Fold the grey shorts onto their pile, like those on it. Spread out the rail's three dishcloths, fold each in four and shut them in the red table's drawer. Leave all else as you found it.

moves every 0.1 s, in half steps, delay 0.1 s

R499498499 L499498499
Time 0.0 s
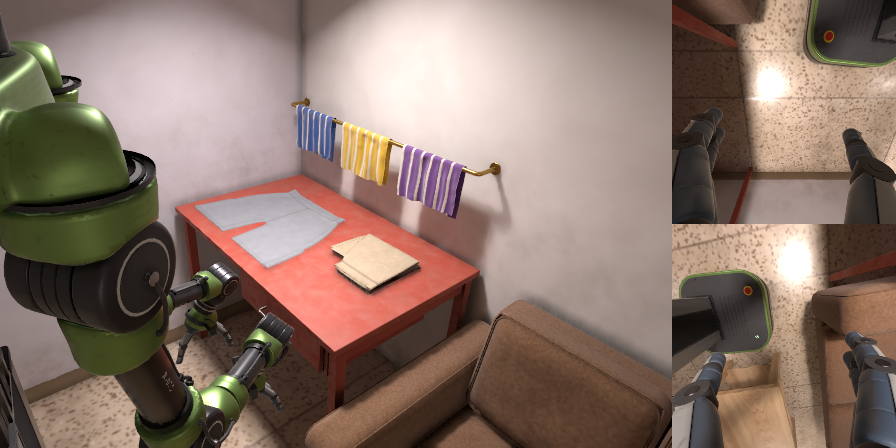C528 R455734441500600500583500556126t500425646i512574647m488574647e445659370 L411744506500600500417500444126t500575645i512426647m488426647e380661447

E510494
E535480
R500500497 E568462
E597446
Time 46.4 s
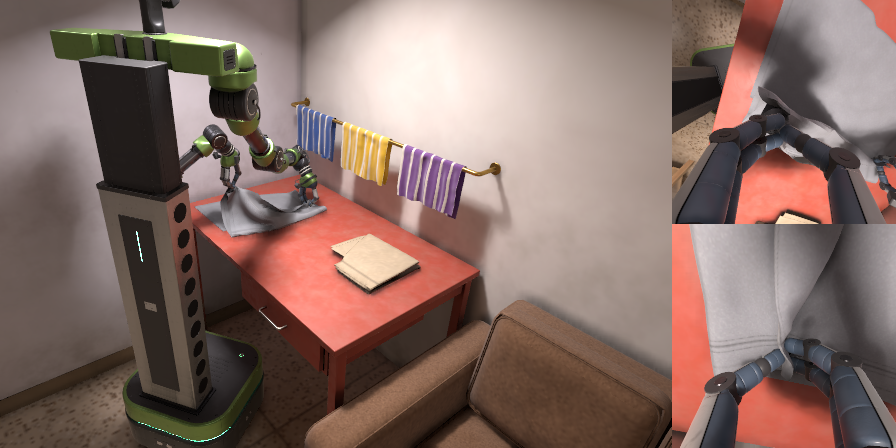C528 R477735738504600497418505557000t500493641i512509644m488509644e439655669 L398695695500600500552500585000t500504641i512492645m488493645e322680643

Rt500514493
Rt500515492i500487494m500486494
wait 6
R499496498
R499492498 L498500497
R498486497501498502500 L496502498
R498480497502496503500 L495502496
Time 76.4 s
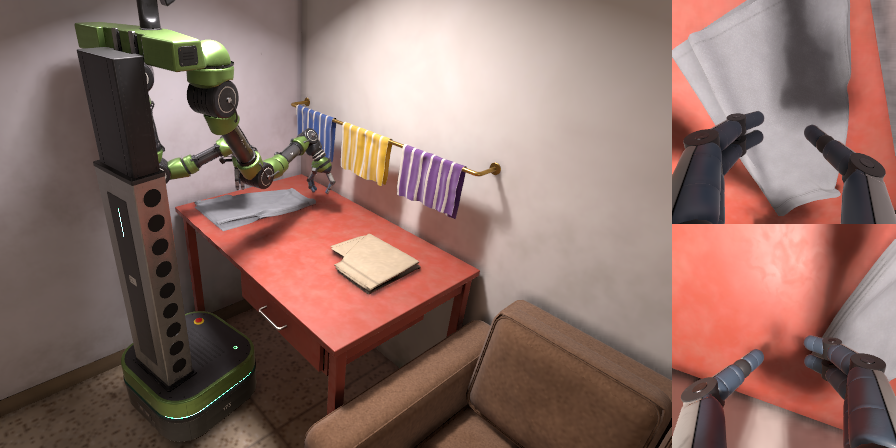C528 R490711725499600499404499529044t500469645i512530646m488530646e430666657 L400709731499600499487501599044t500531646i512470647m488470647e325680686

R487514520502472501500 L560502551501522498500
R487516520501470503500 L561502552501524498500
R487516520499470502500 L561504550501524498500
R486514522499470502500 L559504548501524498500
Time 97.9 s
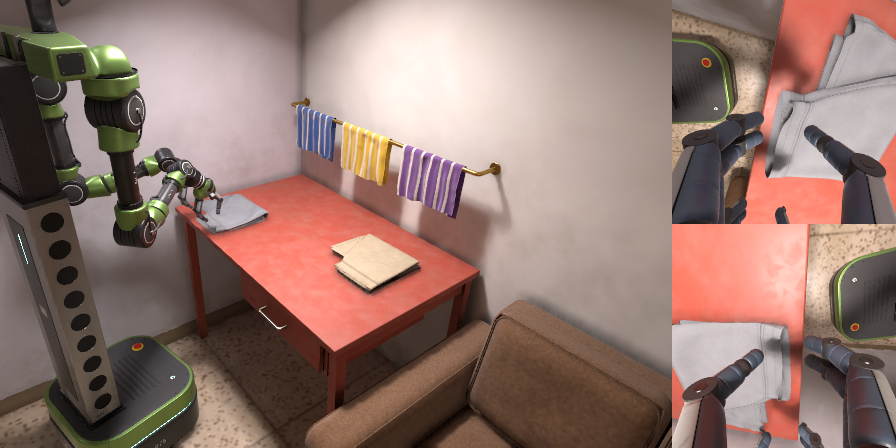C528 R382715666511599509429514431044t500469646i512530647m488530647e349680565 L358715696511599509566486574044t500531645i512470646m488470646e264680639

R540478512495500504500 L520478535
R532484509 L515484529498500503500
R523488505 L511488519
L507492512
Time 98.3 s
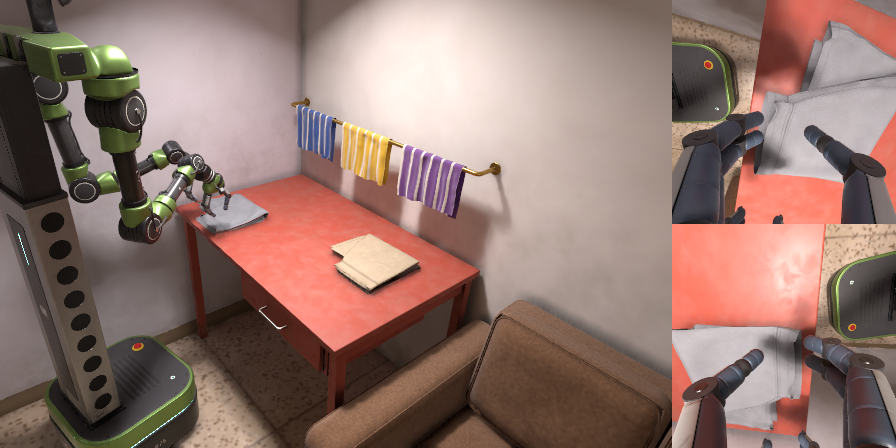C528 R389712669508599507428510431044t500469646i512530647m488530647e350680572 L361712702508599507567490574044t500531645i512470646m488470646e272680643

R503498499500500500500
L500498500500500500500
hold
hold
R500498500 B503500499
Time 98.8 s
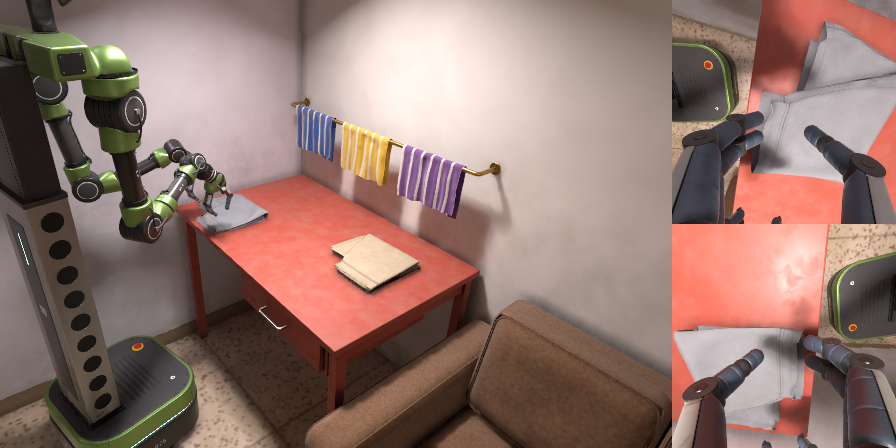C528 R390711669508599507428510431044t500469646i512530647m488530647e351680573 L362711703508599507567490574044t500531645i512470646m488470646e274679644

B512498494
B525496488
L503502502 B538494483
B547493479
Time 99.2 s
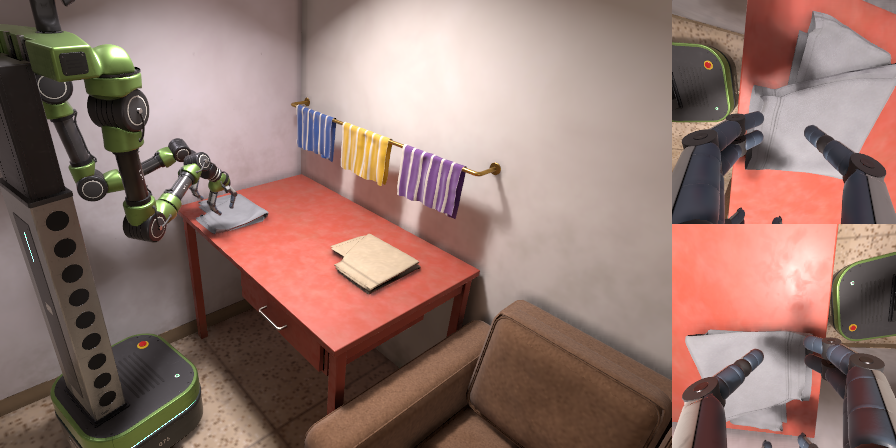C528 R398710672509599507426511433044t500469646i512530647m488530647e357680578 L372710707508599507569489572044t500531645i512470646m488470646e283679651

B551491477
B550491477
B546492479
B538494482
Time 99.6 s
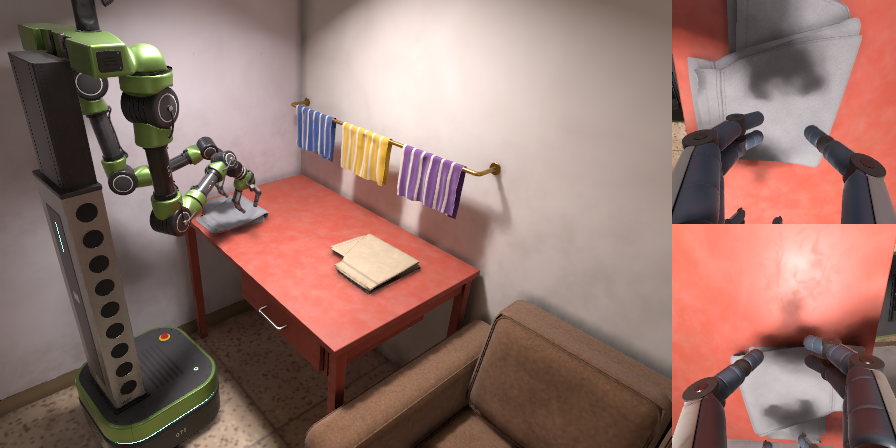C528 R419712679508599506422510438044t500469646i512530647m488530647e369680585 L395712716508600506573490568044t500531645i512470646m488470646e299679663

B527496487
B513498494
hold
R493496496
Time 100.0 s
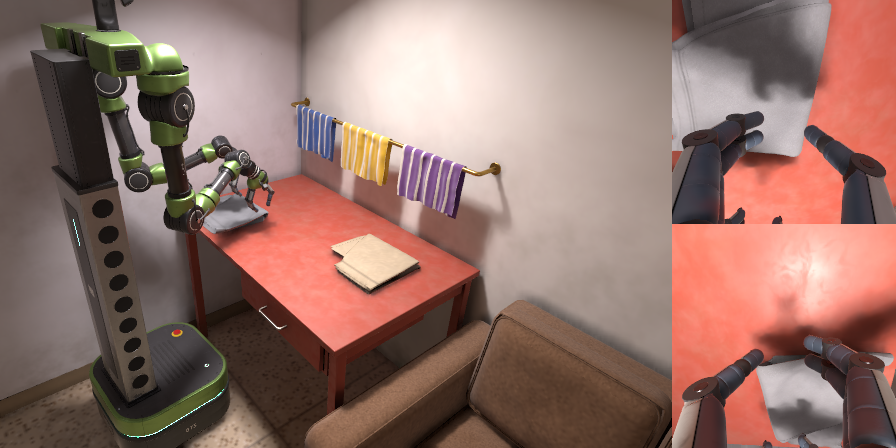C528 R429711681508599506420510440044t500469646i512530647m488530647e378680590 L406711718508600506575490565044t500531645i512470646m488470646e310679670

hold
hold
hold
hold
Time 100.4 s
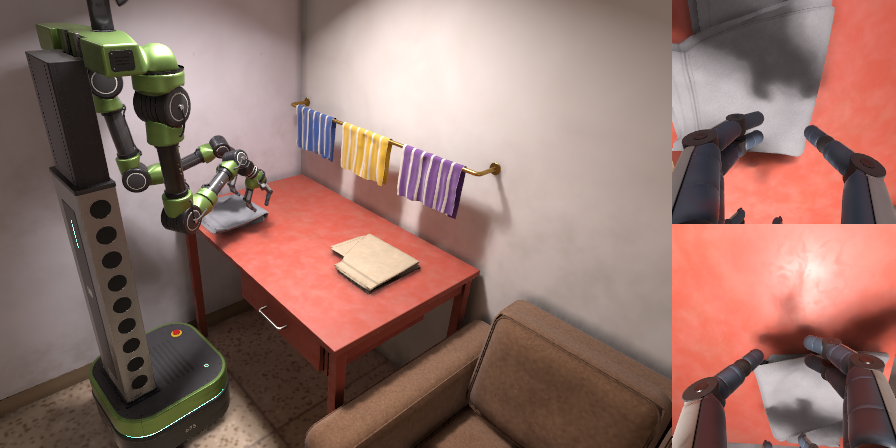C528 R428711681509599506421511440044t500469646i512530647m488530647e378680590 L405711718508599506575490565044t500531645i512470646m488470646e310679670

hold
hold
R496500503500500500500 L495500502
R497502510499500502500 L495502511499498502500
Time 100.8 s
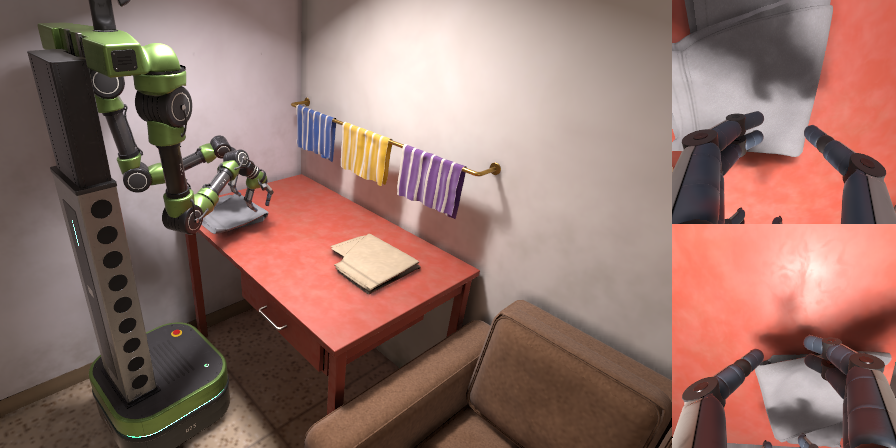C528 R428711681509599506421510440044t500469646i512530647m488530647e378680590 L405711718508599506575490565044t500531645i512470646m488470646e310679670

R500508522497500505500 L493508523496496504500
R500510531495500506500 L491510531493494505500
R498514539494500508500 L488514538492492507500
R496514543493500510500 L483516543491490509500
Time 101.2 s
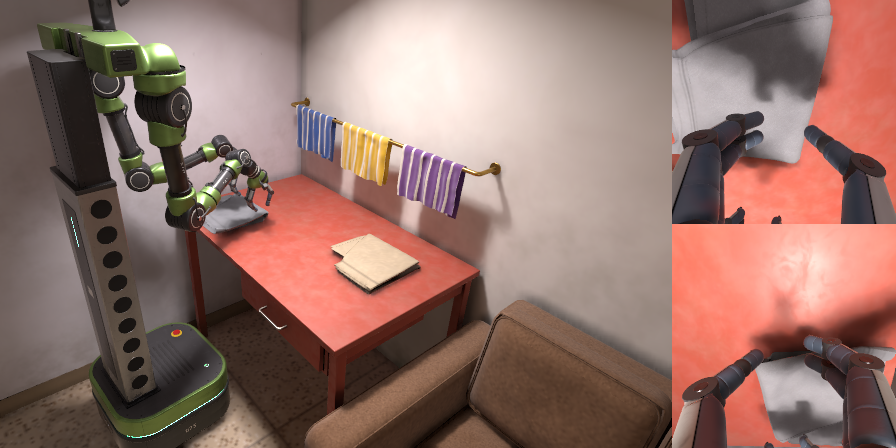C528 R429713685506600503420507440044t500469646i512530647m488530647e380680594 L404713722506600503574494567044t500531645i512470646m488470646e312679672

R496516545492500512500 L481516547491490509500
R496516547492500512500 L482516549491490509500
R496516547493500510500 L482518549493492510500
R496516547493500510500 L484516550493492510500
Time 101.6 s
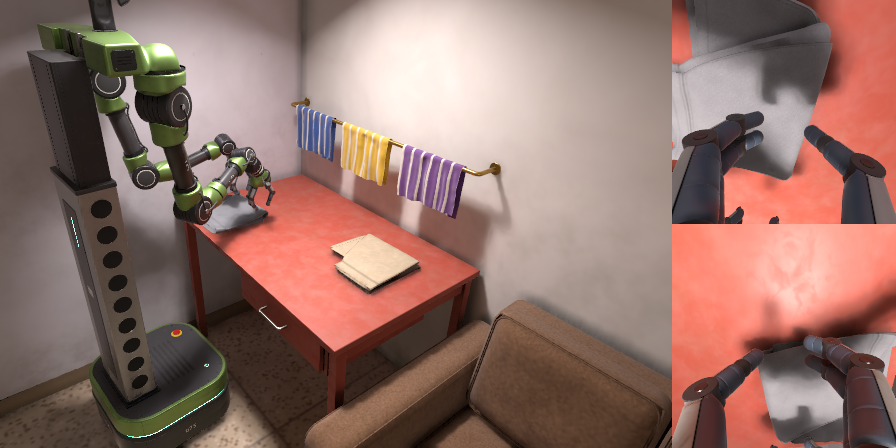C528 R428716693499600498420498440044t500469646i512530647m488530647e383678604 L401716731500600497569502572044t500531645i512470646m488470646e316678675

R497516546493502510500 L483516547491492509500
R498516548495502511500 L483516547491490509500
R498516548495500511500 L483518547491490509500
R497516546495500511500 L483516547491490509500
